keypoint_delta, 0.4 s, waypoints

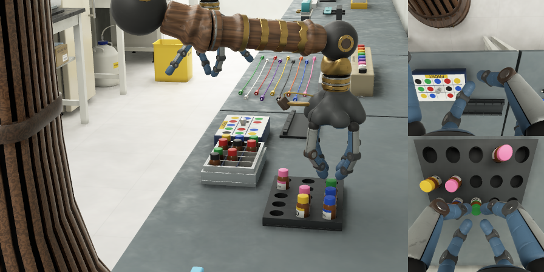R 270 533 1394, 0 100 0, 84 0 55, 29, tips 0 -24 179, 24 0 179, 0 25 179, -24 0 179. L 13 451 2036, 1 100 0, -53 0 85, 12, tips 0 16 179, 146 0 158, 0 -16 179, -146 0 158. Camera 625, -1 31 95, 100 2 0

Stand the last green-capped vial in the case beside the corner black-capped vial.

R499525500501499501502499499t500500500i500500501m500500500r500500500 L500500500503500496498500504t500500500i500500500m500500500r500500500
